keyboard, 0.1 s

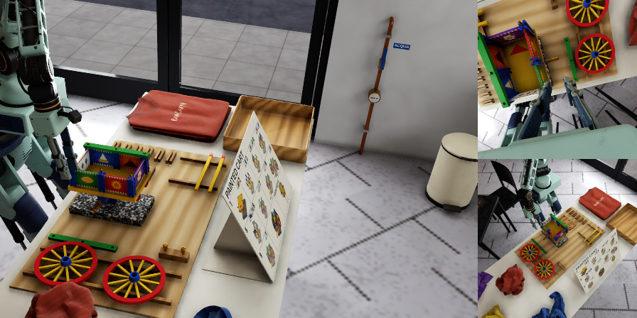R -391 860 1158, 17 99 -2, -20 1 -98, 32. Base. Camera 1070, 4 57 82, 100 -7 0

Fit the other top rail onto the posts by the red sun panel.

> a9 f21 s14 l1
